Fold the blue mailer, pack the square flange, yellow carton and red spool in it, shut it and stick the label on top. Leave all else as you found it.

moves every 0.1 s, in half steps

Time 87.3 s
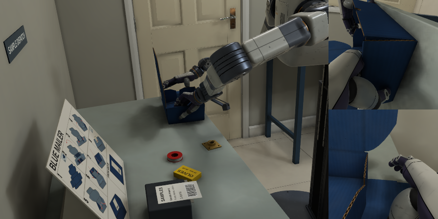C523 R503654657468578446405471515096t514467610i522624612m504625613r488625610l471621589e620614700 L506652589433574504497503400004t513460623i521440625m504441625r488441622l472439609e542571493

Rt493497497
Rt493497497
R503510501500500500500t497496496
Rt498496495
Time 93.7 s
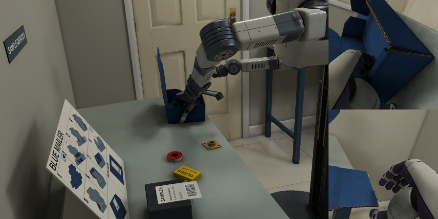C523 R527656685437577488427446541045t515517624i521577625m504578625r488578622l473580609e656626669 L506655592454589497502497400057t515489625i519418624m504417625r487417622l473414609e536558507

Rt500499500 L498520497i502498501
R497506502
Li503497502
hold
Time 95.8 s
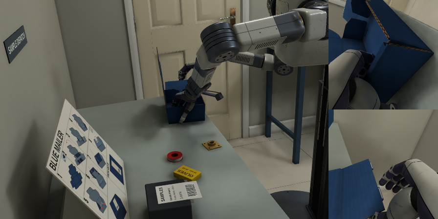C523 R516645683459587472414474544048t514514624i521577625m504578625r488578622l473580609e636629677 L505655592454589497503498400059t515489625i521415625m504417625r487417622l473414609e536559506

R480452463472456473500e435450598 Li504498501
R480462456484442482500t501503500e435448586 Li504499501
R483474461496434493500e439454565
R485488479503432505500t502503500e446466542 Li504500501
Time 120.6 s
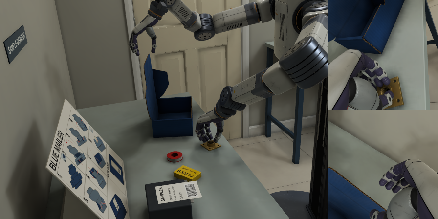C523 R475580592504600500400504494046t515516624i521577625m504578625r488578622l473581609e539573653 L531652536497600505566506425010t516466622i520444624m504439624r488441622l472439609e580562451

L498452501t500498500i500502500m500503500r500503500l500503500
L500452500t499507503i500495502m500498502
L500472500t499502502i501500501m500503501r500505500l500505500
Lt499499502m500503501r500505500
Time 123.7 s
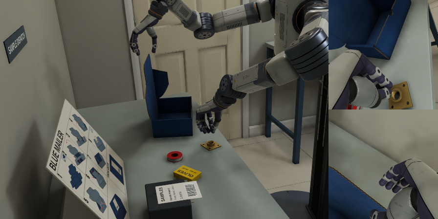C523 R476580592504600500400504494046t515516624i521577625m504578625r488578622l473581609e539572654 L531643535496600504566506425000t514461624i522450626m504448625r487446622l472444610e582558450

L499514498499500498500t500522500i502475501m500476501r500482500l499480500
L497514499i500478499m500483500r500481500l500485500
L497514499499500498500i498487498m500487499r500489499l501492499
L497514499i498495499r500494499l501494499
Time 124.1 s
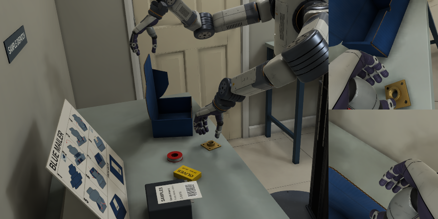C523 R475580592504600500400504494046t515516624i521577625m504578625r488578622l473581609e539572654 L531646535497600504566505425041t514482624i522425625m504427625r487426622l472427610e581559451

L499514498499500498500t501501500
L499514498
L499514498497500499500t501499500i500501500
L497514499
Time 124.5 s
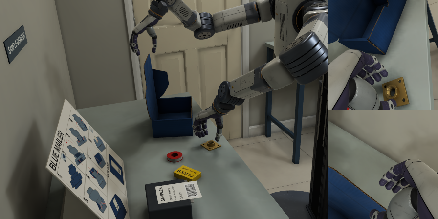C523 R476580592504600500400504494046t515516624i521577625m504578625r488578622l473581609e539572654 L530649535498600502566503425042t515482624i521425625m504425625r487425621l473423609e580560452

L498522501
L500532500
L502526499
L500514500
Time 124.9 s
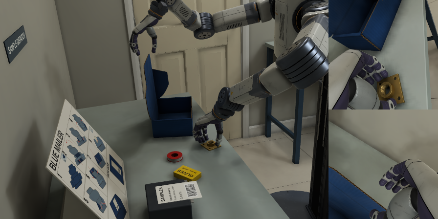C523 R475580592504600500400504494046t515516624i521577625m504578625r488578622l473581609e539572654 L531655535498600502566503425041t515481624i521426625m504425625r487425621l473423609e578563453

L500506500
L500504500
L500504500
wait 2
Lt500495500i500505500m500505500r500505500l500505500
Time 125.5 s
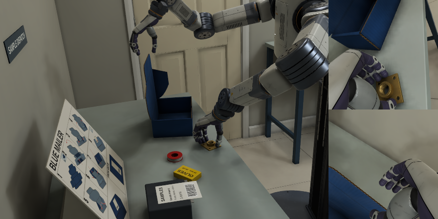C523 R476580592504600500400504494046t515516624i521577625m504578625r488578622l473581609e539572654 L530655535498600502566503425041t515481624i521426625m504425625r487425621l473423609e578564453

hold
Li500505500l500505500
Lt500501500i500505500m500505500r500505500l500505500
Li500505500l500505500
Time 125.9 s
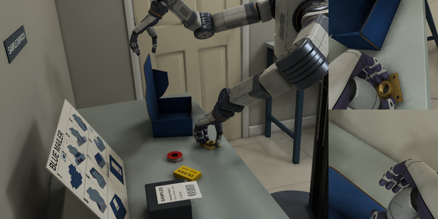C523 R476580592504600500400504494046t515516624i521577625m504578625r488578622l473581609e539572654 L530655535498600502566503425033t515479624i521431625m504431625r487430621l472429609e578564453

Li500505500m500505500r500504500l500505500
Li500506500m500505500r500504500l500505500
Li500506500m500505500r500504500l500505500
Li500506500m500505500r500504500l500505500
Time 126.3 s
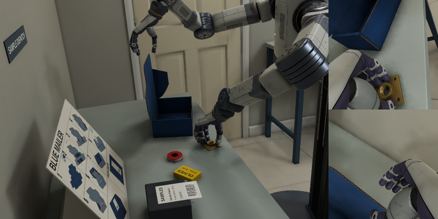C523 R476580592504600500400504494046t515516624i521577625m504578625r488578622l473581609e539572654 L530655535498600502566503425031t514482625i521436626m504437625r487436621l472436609e578564453

Li500507500m500502500r500505500l500505500
Li500507500m500499500r500505500l500505500
Li500508499r500505500l500505500
Lt501494500m500501500r500506500l500504500
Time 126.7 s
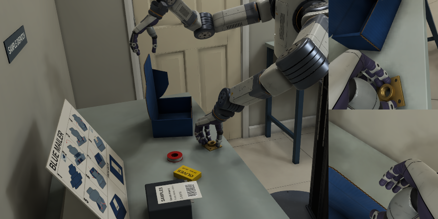C523 R476580592504600500400504494046t515516624i521577625m504578625r488578622l473581609e539572654 L530655535498600503566504425030t514485625i522441627m504437625r487442621l472442609e578564453

Lt501487498i499506497m500503499r500505500
Lt502480496i499509496m500505498
Lt502475495i499512495m500505498
hold
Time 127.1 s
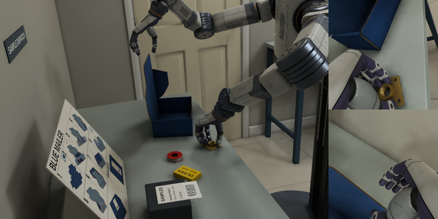C523 R476580592504600500400504494046t515516624i521577625m504578625r488578622l473581609e539572654 L531655535498600502566503425027t514483625i522442626m504440625r487447621l472445609e578564453

hold
Lt502476495
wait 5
L498500501
L498494501
L498484501500500500500
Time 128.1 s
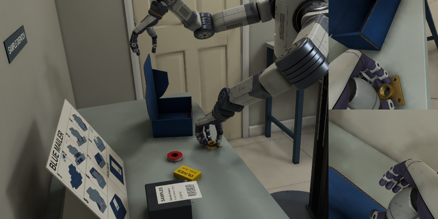C523 R475580592504600500400504494046t515516624i521577625m504578625r488578622l473581609e539572654 L530655535498600502566503425021t515478624i522444625m504440625r487447621l472445609e578564453

L500472500t502479495i498513496m501506499r500503500l501503500
L502464499t502485497i498511497m501506499
L502458499t502486497
L500466500t502484496i499513495m500507497l500501500
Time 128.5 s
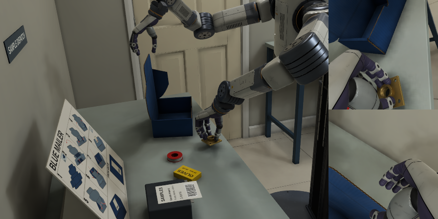C523 R476580592504600500400504494046t515516624i521577625m504578625r488578622l473581609e539572654 L530648535498600502566503425021t514478624i521443626m504440626r487449621l473447609e580560451

L500482500t502481496i499514495
Lt502479495
hold
hold
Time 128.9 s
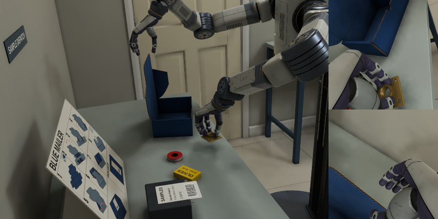C523 R475580592504600500400504494046t515516624i521577625m504578625r488578622l473581609e539572654 L530646535498600502566503425021t515478624i521443626m503440626r487450621l472448609e581559451

L490454506500494500500e501476497
L473416514500486500500e495466499
L443424532500466500500e460480519
Re500502500 L416458551499448498500e419500547
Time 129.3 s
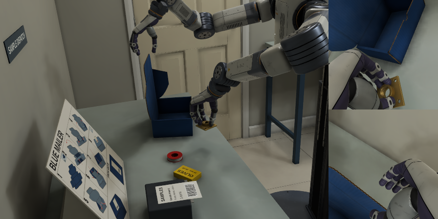C523 R476580592504600500400504494046t515516624i521577625m504578625r488578622l473581609e539572654 L524633538498600502575503434021t514478624i521444626m503440626r487450621l472448609e578554452

Re500500500 L405480567500440500500e395514570
L409488581500440500500e390522588
L434494599500446500500e389520607
L460496611499456503500e400522617
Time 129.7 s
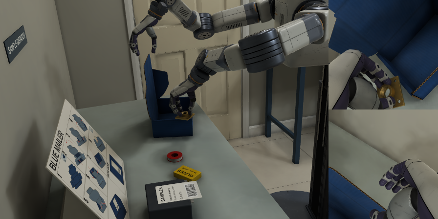C523 R475580592504600500400504494046t515516624i521577625m504578625r488578622l473581609e539572654 L506630555499600501596501471021t514478624i521444626m503440626r487450621l472448609e555558471

L474498619499464503500e412522626
L480502622498468501500e425524634
L484500620498470501500e440522637
L486500620500472500500e455520637
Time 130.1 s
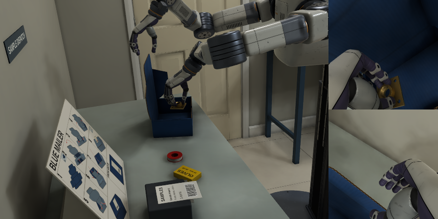C523 R475580592504600500400504494046t515516624i521577625m504578625r488578622l473581609e539572654 L501630580498600500600502496021t514478624i521444626m503440626r487450621l472448609e539562498

L489502621500474500500e467518639
L491506616501478502500e480518634
L495534587501484502500e494530606
L497566553500490500500e505544570
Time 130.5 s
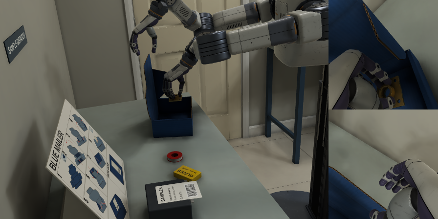C523 R476580592504600499400504494046t515516624i521577625m504578625r488578622l473581609e539572654 L500634604498600500599502513021t514478624i521444626m503440626r487450621l472448609e534567526

L500580519e509548534
L499578503e510546517
L499562498501500502500e509536511
L502548499e507524508
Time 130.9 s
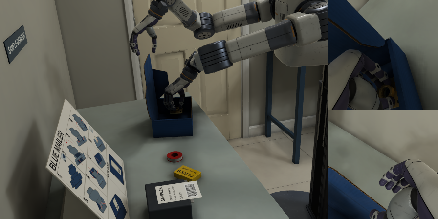C523 R475580592504600500400504494046t515516624i521577625m504578625r488578622l473581609e539572654 L499650606498600500599502515021t514478624i521444626m503440626r487450621l472448609e536577531

L503532501
L500520500
L499510498
R500500500
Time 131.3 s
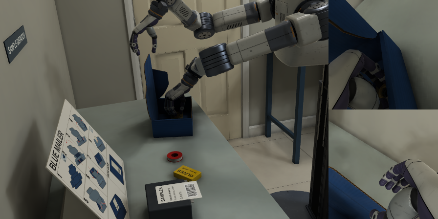C523 R476580592504600500400504494046t515516624i521577625m504578625r488578622l473581609e539572654 L499654607497600500599503515021t514478624i521444626m503441625r487450621l472448609e537579532

hold
hold
L500500500
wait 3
Lt501483496i499512495
Lt500493499i500505498m500503499
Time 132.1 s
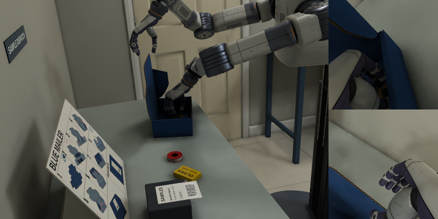C523 R476580592504600500400504494046t515516624i521577625m504578625r488578622l473581609e539572654 L499654606497600500599503515021t514478624i521444626m503441625r487450621l472448609e537579532

Lt500501500i500499500m500499500r500499500l500499500
Lt500503500i500497500m500497500r500497500l500497500
Lt500504500i499495500m500495500r500495500l500495500
Lt501510499i500480499m500484499r500475501l500480500
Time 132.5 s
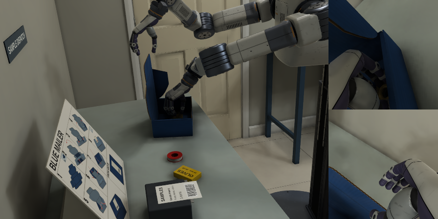C523 R476580592504600500400504494046t515516624i521577625m504578625r488578622l473581609e539572654 L499654606497600500599503515027t514481625i521441626m503438625r487447621l473445609e537579532

Lt501522499i499476500m500477500r500471501l501473502
Lt502527499i500468499m501474501r500466501l500464497
Lt500516499i500477499m501481500l500479497
Lt500503500i500487499m500487499r500485499l500486495
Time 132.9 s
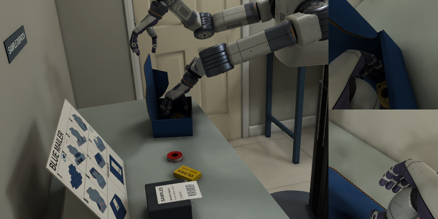C523 R475580592504600500400504494046t515516624i521577625m504578625r488578622l473581609e539572654 L499654606497600500599503515084t515507624i521407626m504410626r487410623l472409609e537579532

Lr500492498
Lm500497500
hold
L500490500
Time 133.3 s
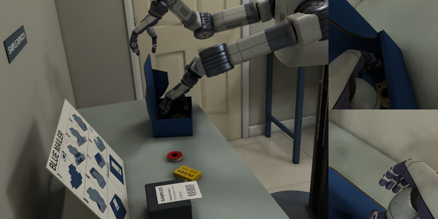C523 R476580592504600500400504494046t515516624i521577625m504578625r488578622l473581609e539572654 L499654606497600500599503515086t515504624i521403625m504403625r487402621l473404606e537579532

L500474500
L500446500
L501418497e487452487
L501410486500496500500
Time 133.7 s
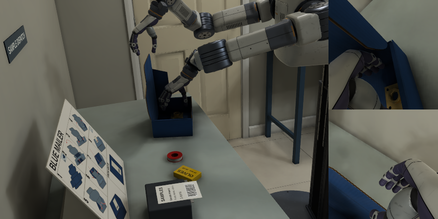C523 R475580592504600499400504494046t515516624i521577625m504578625r488578622l473581609e539572654 L499643606497600500599503515086t515504624i521403625m504403625r487402621l473404606e536573530

L500420465500492500500
L500448430501488497500
L501474397501482497500e504478414
L502492380501478497500e511488407
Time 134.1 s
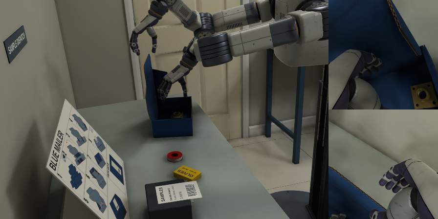C523 R476580592504600499400504494046t515516624i521577625m504578625r488578622l473581609e539572654 L499631592498600500597502524086t515504624i521403625m504403625r487402621l473404606e535566517

L501496378499478498500e518488403
L503498381499478498500e525494406
L503496381499478498500e530490407
L504498379501478497500e537490407
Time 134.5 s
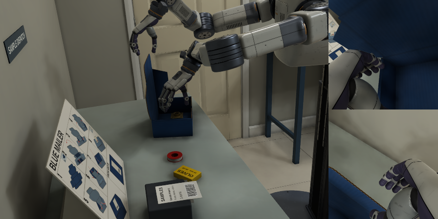C523 R475580592504600499400504494046t515516624i521577625m504578625r488578622l473581609e539572654 L500630566499600500592501540086t515504624i521403625m504403625r487402621l473404606e540564496

L503500381502480499500e542488411
L505502378500480500500
L506502379499480498500
L508502378499480498500
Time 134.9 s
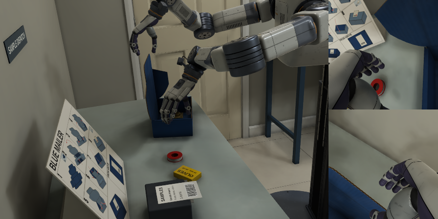C523 R475580592504600499400504494046t515516624i521577625m504578625r488578622l473581609e539572654 L501630540499600501585500553086t515504624i521403625m504403625r487402621l473404606e550563477

L509504380501480497500e563492427
L509506380501482497500e566488432
L509508380499482498500e566488439
L511510379500480500500e569492444
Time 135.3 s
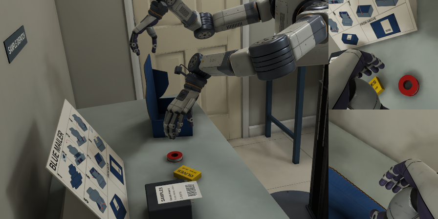C523 R476580592504600499400504494046t515516624i521577625m504578625r488578622l473581609e539572654 L503632514501600501577499564086t515504624i521403625m504403625r487402621l473404606e565561461

L510512382500480500500e567496452
L511526391499484498500e559500462
L510542408500486500500
L505560443500490500500
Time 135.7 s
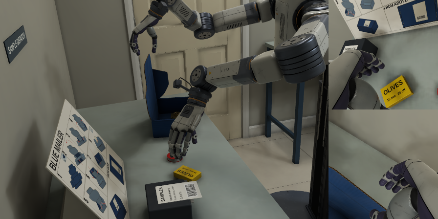C523 R476580592504600500400504494046t515516624i521577625m504578625r488578622l473581609e539572654 L505637491501600502568498573086t515504624i521403625m504403625r487402621l473404606e577561453

L500568477
L499550498
hold
L501502502
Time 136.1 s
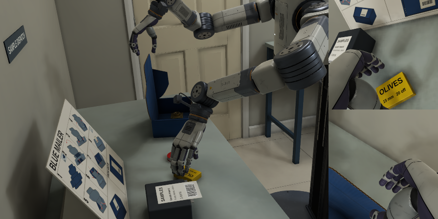C523 R475580592504600500400504494046t515516624i521577625m504578625r488578622l473581609e539572654 L505647488501600501567498575086t515504624i521403625m504403625r487402621l473404606e577565453

hold
hold
hold
L497524499t500495500i500505500m500505500r500506500l500505502
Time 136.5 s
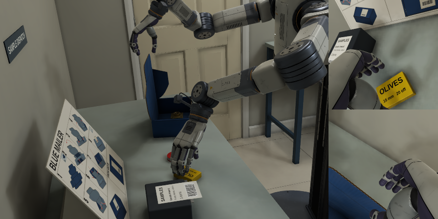C523 R476580592504600500400504494046t515516624i521577625m504578625r488578622l473581609e539572654 L505647488501600501567498575086t515504624i521403625m504403625r487402621l473404606e577565454

L497544499
L497538499t500495500i500505500m500505500r500506500l500505502
L497520499t500495500i500505500m500505500r500506500l500505501
L500512500t500495500i500505500m500505500r500506500l500504500
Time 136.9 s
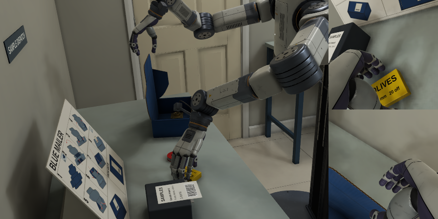C523 R475580592504600500400504494046t515516624i521577625m504578625r488578622l473581609e539572654 L505654488501600501567498575073t515497624i521410625m504409625r487410621l473411609e575568455

L502510499t500495500i500505500m500505500r500506500l500504500e495498503
L500506500t500495500i500505500m500505500r500506500l499504500
Lt500495500i500505500m500505500r500505500l500505500
Lt500495500i500505500m500505500r500505500
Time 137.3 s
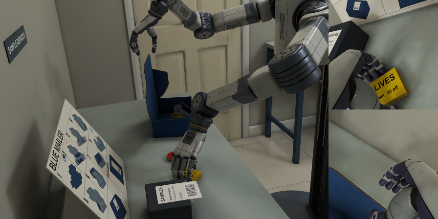C523 R476580592504600500400504494046t515516624i521577625m504578625r488578622l473581609e539572654 L505656488501600501566498575060t515491624i521416625m504416625r487417621l472418609e574567456

Lt500496500i500505500m500505500r500505500l500504500
Lt500496500i500505500m500505500r500505500l500504500
Lt500496500i500505500m500505500r500505500l500504500
Lt500496500i500505500m500505500r500505500l500504500
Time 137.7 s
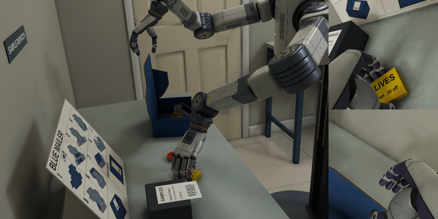C523 R476580592504600500400504494046t515516624i521577625m504578625r488578622l473581609e539572654 L505656488501600501567498575050t515487624i521422625m504422626r487423621l473423609e574567456

Lt499500500i500505500m500505500r500505500l500504500
Li501500500m500505500r500499500l500505500
Lt500496500i500501500m500500499r501500500l500502500
Lt501489499i500502499m500500499l500501500
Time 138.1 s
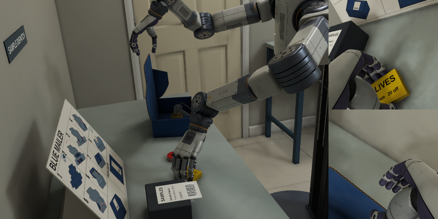C523 R476580592504600500400504494046t515516624i521577625m504578625r488578622l473581609e539572654 L505656488501600501567498575048t515488625i521424625m504425626r487425621l473428609e574567456

Lt501484498i500506499m500502499r500501500
L500492500i500507499
L500484500i500509499m500505499r500502500l500501500
L500470500m500506499
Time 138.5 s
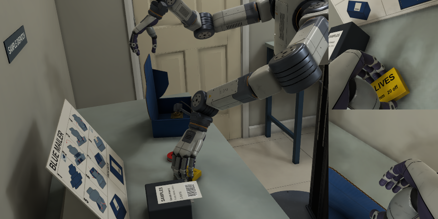C523 R475580592504600500400504494046t515516624i521577625m504578625r488578622l473581609e539572654 L505654488501600501567498575045t516485624i521424625m504424625r488425622l473428609e575567455

L500460500
L500452500m500505499r500502500
L500450500
L500468500
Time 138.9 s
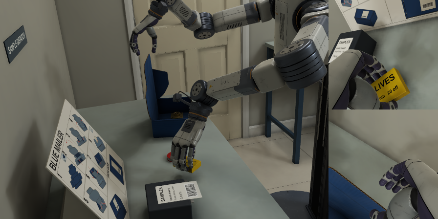C523 R475580592504600500400504494046t515516624i521577625m504578625r488578622l473581609e539572654 L505645488501600501566498575045t516485624i521425625m504425625r488425622l472429609e577564453

L500488500
hold
hold
L499460514500504500500
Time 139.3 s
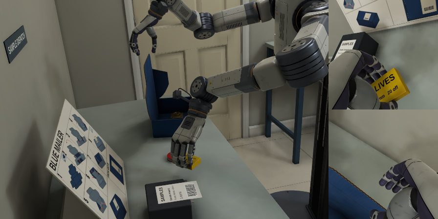C523 R475580592504600500400504494046t515516624i521577625m504578625r488578622l473581609e539572654 L505643488501600501567498575045t516485624i521425625m504425625r488425622l472429609e578563453

L502424534500512500500e502472496
L503434571500524500500e485478507
L505468605500532500500e463490520
L504488622500538500500
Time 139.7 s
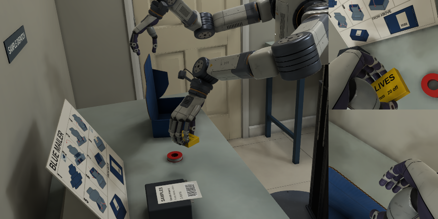C523 R476580592504600500400504494046t515516624i521577625m504578625r488578622l473581609e539572654 L506631505501600501580499561045t516485624i521425625m504425625r488425622l472429609e574559454

L504494622499538498500
L505498621499536498500t500486498m500504499r500503499
L505498621502534499500e438502552
L500498624503534501500
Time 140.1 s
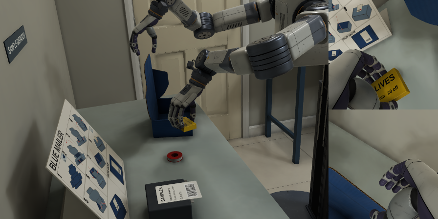C523 R476580592504600500400504494046t515516624i521577625m504578625r488578622l473581609e539572654 L506630531502600501593498537045t516485624i521425625m504425625r488426621l472429609e562561464

L495498622501532502500
L491502620500528500500e437508573
L485500621500528500500e438504582
L482498621500528500500e445504583
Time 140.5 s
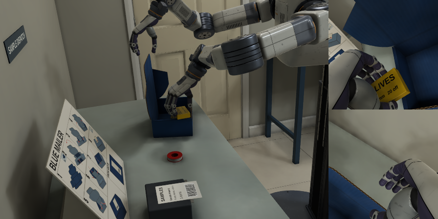C523 R475580592504600500400504494046t515516624i521577625m504578625r488578622l473581609e539572654 L504630558502600500599498516045t516485624i521425625m504425625r488426621l472429609e548562480

L482498621502526499500e451506586
L479500620502526499500e458508589
L478508614501526502500e464508587
L484536585501520502500
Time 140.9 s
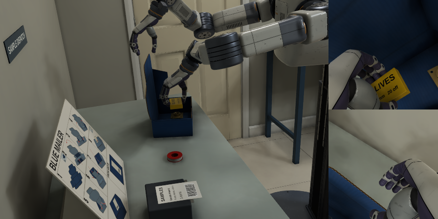C523 R476580592504600500400504494046t515516624i521577625m504578625r488578622l473581609e539572654 L500632582502600500600498497045t516485624i521425625m504425625r488426621l472429609e539563499

L490566553500512500500
L495580522
L498578504e505542516
L501564497t499486498r500502500e506530506
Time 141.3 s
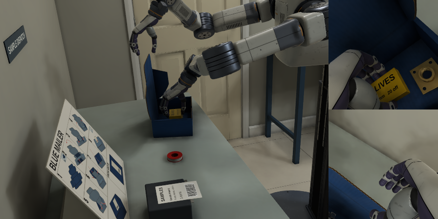C523 R475580592504600500400504494046t515516624i521577625m504578625r488578622l473581609e539572654 L499648587503600499600497494045t516485624i521425625m504425625r488426621l472429609e538572507

L502550499501500502500
L502534499
L499522498
hold
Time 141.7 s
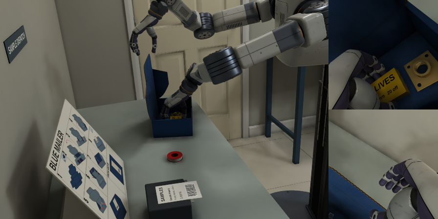C523 R475580592504600500400504494046t515516624i521577625m504578625r488578622l473581609e539572654 L499655587502600500600498494045t515485624i521425625m504425625r487425622l472429609e539577508

L500502500
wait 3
Lt499490499i500506499m500503499
Lt500497500i500502500m500501500r500501500
Lt500501500i500499500m500499500r500499500l500499500
Lt500503500i500497500m500497500r500496500l500496500
Lt500504500i500495500m500495500r500494500l500494500
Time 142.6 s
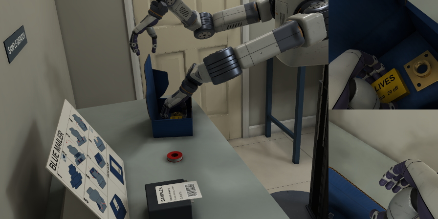C523 R475580592504600500400504494046t515516624i521577625m504578625r488578622l473581609e539572654 L499655587502600500600498494049t515487624i521423625m504423625r487424622l472427609e539577508

Lt500515500i500483500m500483500r500484500l500481499
Lt500518500i500482500m500480500r500481501l500478497
Li500485500m500483500r500483500
Lt500506500i500492500l500491496
